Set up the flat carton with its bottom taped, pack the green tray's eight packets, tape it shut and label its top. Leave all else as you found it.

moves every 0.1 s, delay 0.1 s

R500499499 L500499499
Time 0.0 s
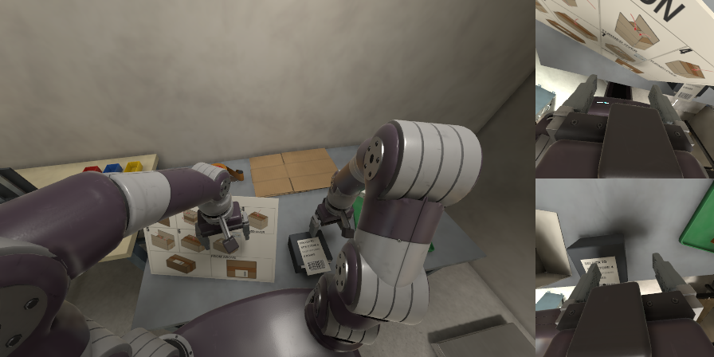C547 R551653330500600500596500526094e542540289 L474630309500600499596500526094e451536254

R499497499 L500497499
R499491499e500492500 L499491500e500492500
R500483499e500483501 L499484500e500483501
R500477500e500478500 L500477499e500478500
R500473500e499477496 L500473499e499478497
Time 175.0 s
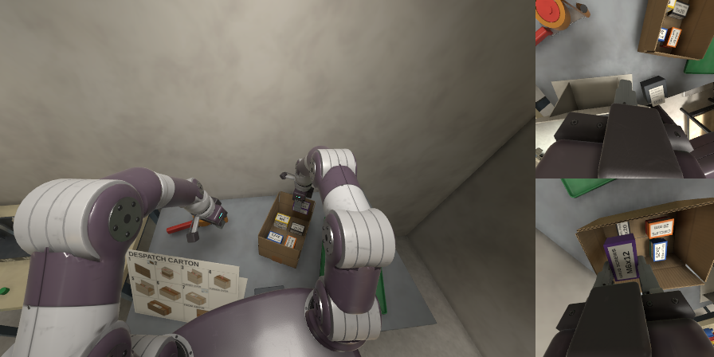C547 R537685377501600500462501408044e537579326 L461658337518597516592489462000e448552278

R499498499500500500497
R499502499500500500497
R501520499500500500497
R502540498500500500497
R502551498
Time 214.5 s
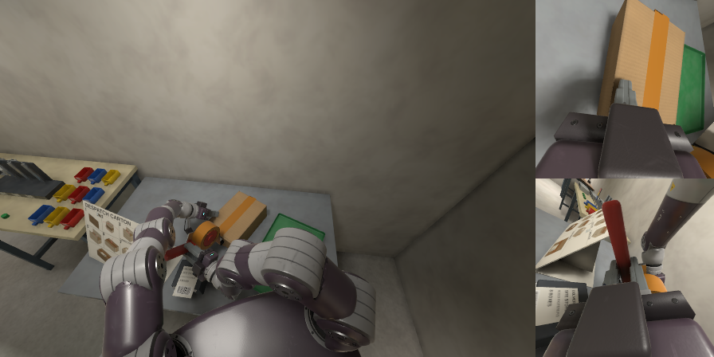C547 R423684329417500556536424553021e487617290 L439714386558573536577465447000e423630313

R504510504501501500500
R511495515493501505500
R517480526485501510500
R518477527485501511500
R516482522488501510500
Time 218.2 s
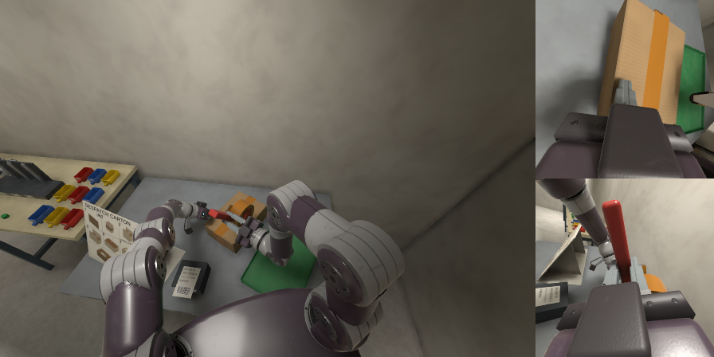C547 R463656346418501557549449570021e513588309 L439714385558573536577465447000e422630313

hold
R508498503500503496500 L500502501
R534497512498512483500 L500496501
R560498518495520472500 L499484499
R575506518491522469500 L494465491
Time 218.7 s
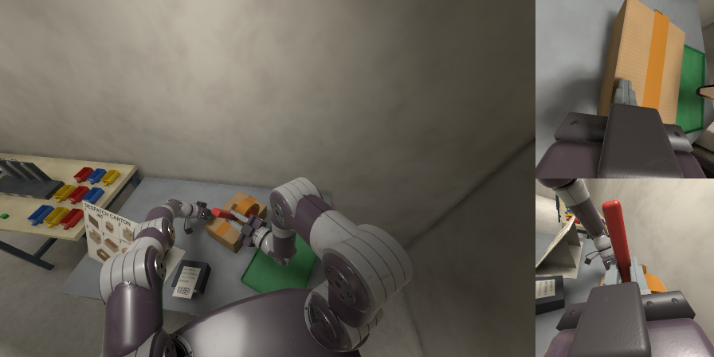C547 R474656349427517566547442566021e520575304 L439713385558573536577465447000e423627312

R579516517488522470500 L490450481498500502500
R580522516484523473500 L487442474492501506500
R579524515480523477500 L484442468488501510500
R578525514476522481500 L477448458486500512500
R577525513475521484500 L472457448486498513500
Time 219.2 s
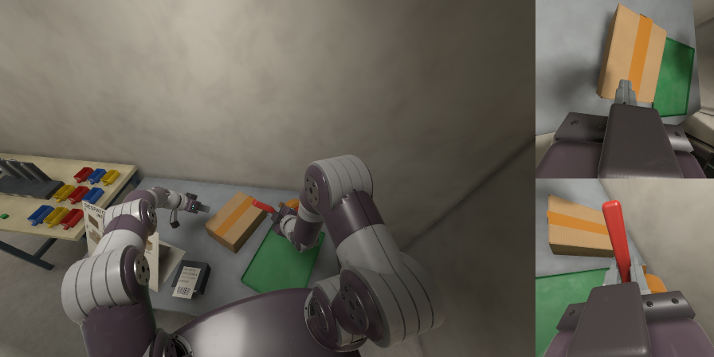C547 R511665358472560575544439566021e530563302 L433689375551581530580467450000e422599307

R576524512479517487500 L469465441487496513500
R574523511482513490500 L467472438488495512500
R574522511483510492500 L466477436489494512500
R573522511483508494500 L465481435489493512500
R572522511483506496500 L465485434490492511500
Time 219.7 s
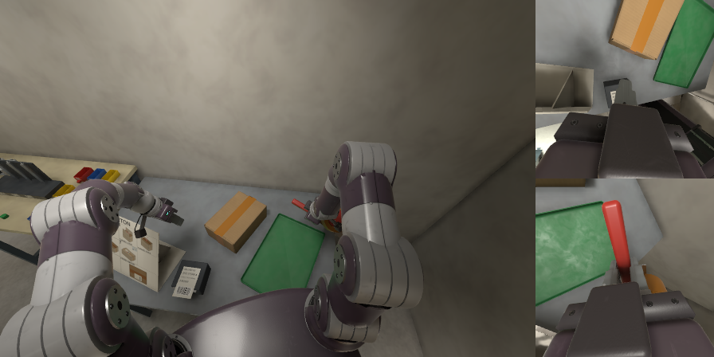C547 R551679365504587548553457573021e545564312 L415671345529594515590478464000e423572289

R565519511484504497500 L468490441492493510500
R547511507489502498500 L479495460494495507500
R530503503495501499500 L488498478496497504500
R520501500497500500500 L491499485498498503500
R515502499497500501500 L492500485498498502500
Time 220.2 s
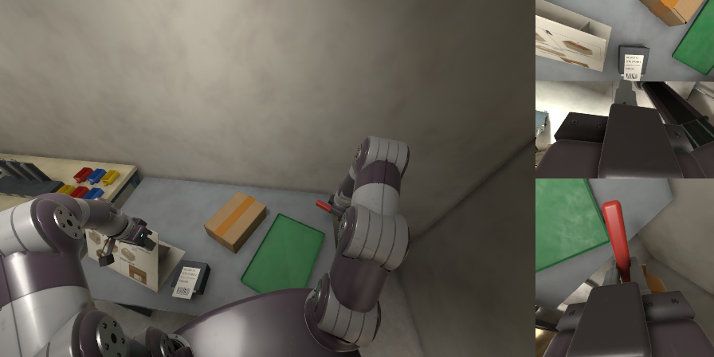C547 R577688370510596526556473578021e559571324 L401667321514599507596488476000e423562275

R514502499497500500500 L493499486498498502500
R514502500497500499500 L493499487498498502500
R514503500497500499500 L493499487499498502500
R514502500497500499500 L493499486499498502500
R513502500497500499500 L493499486499497502500
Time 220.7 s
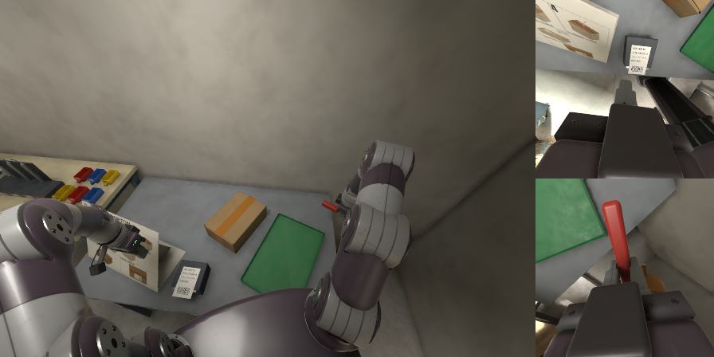C547 R585691371508597521557478579021e565575326 L398667314510599504598491480000e423560272

R513502500497500500500 L493500486499497502500
R525505503493500502500 L487506477498496503500
R547512508485499505500 L478517460497493506500
R548512508485498504500 L479519462497493507500
R526506503493499501500 L490510479
